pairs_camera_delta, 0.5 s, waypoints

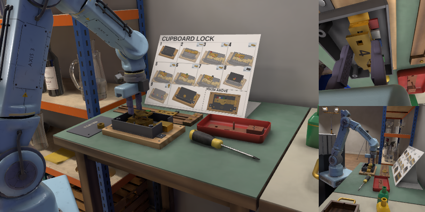R -70 4 944, 7 94 32, 58 -30 76, 29. Base. Camera 375, -7 -94 -32

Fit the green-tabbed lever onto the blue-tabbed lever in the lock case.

position x=+1 y=+11 z=+4 rotation rx=+0.0 ry=+0.1 rz=+0.0 grip=-29 | base forward=+0 left=+0 turn_left=+0.0
